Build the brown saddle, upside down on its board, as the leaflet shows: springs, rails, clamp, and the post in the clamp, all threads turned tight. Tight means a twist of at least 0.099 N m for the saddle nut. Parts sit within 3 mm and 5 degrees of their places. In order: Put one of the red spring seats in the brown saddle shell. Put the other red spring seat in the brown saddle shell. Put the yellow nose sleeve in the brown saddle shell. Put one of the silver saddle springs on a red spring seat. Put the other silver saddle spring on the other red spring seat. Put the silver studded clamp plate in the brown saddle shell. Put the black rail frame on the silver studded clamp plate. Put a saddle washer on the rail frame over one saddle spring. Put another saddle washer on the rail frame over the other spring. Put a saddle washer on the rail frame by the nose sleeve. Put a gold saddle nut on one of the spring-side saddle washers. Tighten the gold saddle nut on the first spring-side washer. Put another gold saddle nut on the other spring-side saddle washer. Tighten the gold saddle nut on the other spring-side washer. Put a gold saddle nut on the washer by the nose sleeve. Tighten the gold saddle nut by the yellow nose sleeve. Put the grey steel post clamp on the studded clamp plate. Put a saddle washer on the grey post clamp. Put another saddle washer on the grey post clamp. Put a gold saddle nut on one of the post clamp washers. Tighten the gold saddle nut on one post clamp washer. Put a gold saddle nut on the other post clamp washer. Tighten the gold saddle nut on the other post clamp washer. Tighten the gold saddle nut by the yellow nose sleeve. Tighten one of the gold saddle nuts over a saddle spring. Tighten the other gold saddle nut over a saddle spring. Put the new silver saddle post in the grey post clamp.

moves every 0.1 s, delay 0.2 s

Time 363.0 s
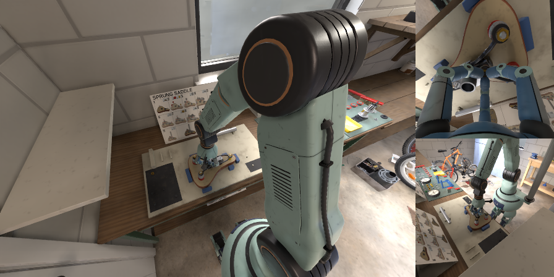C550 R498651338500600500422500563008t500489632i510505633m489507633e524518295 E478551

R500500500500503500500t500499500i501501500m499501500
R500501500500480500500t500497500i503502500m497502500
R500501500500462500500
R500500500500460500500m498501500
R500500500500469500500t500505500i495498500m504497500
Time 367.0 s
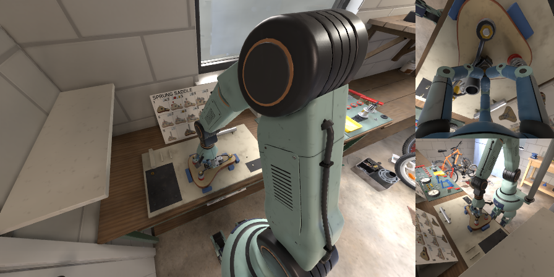C550 R498651338500600501440499580009t500488633i511505633m489508633e524518294 E478551

R500500500500468500500t500506499i495497499m505496499
R500500500500482500500i495497499m505496499
R500500500500498500500t500506499i495497499m505497499
R500500500500520500500t500503498i497499498m504497497
R500501500500538500500t500504496i495497495m506496495
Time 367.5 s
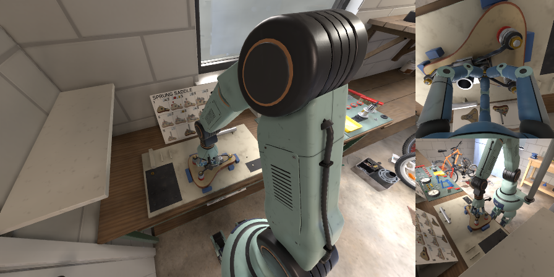C550 R498651338500600501407499538009t500488634i511506634m488507634e524518295 E478551

R500501500500540500500i494497495
R500501500500533500500
R500500500500518500500t500505496i492497495m506495495
hold
Rt500506496i491497494m507494494
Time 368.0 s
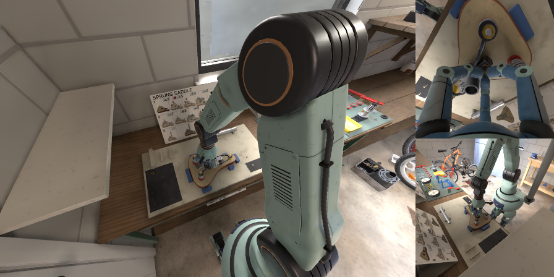C550 R498651338500600501443499582009t500488633i511505633m489507633e524518294 E478551

R500500500500500500500
Rt500507495i490496493m509493493
Rt500506497i492497495m507495495
R500501500t500502499i497499499m503498499
R500501500500497500500t500499500i501500500m499501500
R500501501500479500500t500497500i502501500m498501500
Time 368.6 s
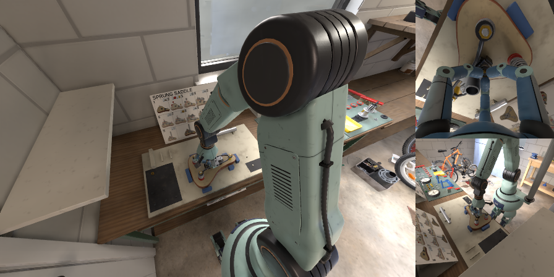C550 R498651338500600501444499583009t500488633i511506633m489507633e524518294 E478551

R500501500500462500500
R500501500500461500500i502501500
R500500500500469500500t500506499i495498499m505496499
R500500500500482500500t500506499m505496499
R500500500500497500500i495498500
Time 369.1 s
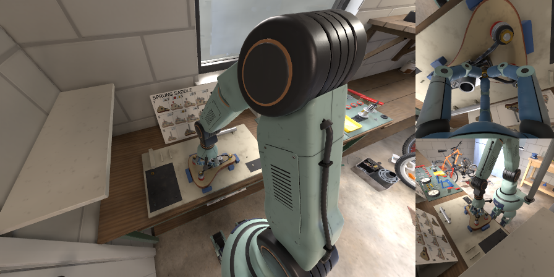C550 R498651338500600501415499552014t500486633i513506633m487508633e524518295 E478551

R500500500500520500500t500502498i497499498m503498497
R500501500500538500500t500504497i495497496m506497496
R500501500500540500500m505497496
R500501500499532500500t500503498i496498497m504498497
R500501500499519500500t500501499i499499499m501499499
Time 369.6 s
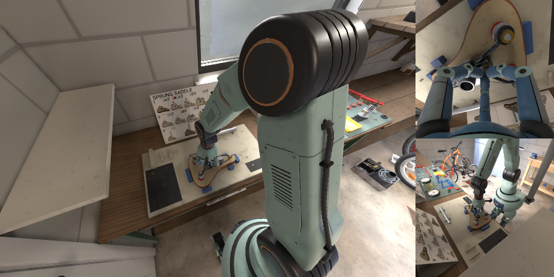C550 R498651338500600501417499556008t500489633i510506633m489506633e524518295 E478551

R500501500500504500500t500499500i501500500m499501500
R500501500500481500500t500496500i503502500m497502500
R500501500500462500500
R500501500500461500500
R500500500500469500500t500505500i496498500m504497500
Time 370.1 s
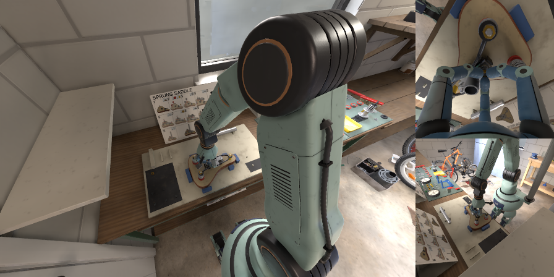C550 R498651338500600500434500575010t500488633i511506633m488507633e524518295 E478551

R500499500500483500500
R500499501500497500500t500505500
R500500500500519500500t500502498i497498498m503498497
R499501500500538500500t500504496i495497495m505497495
R499501500500541500500
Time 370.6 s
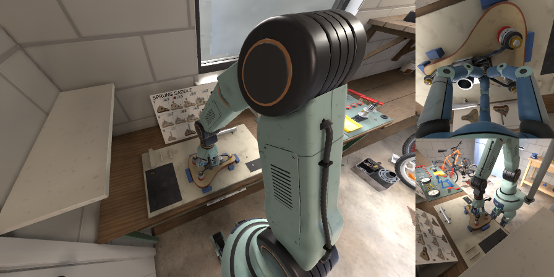C550 R498651338500600500408500539009t500488634i511506634m488507634e524518295 E478551

R500501500500531500500t500503498i496499497m504497497
R500501500500518500500t500501500i498500500m501499500
R500501500500502500500t500499501i501501501m499500501
R500501500500480500500t500497501i502502501m497501501
R500501500500462500500
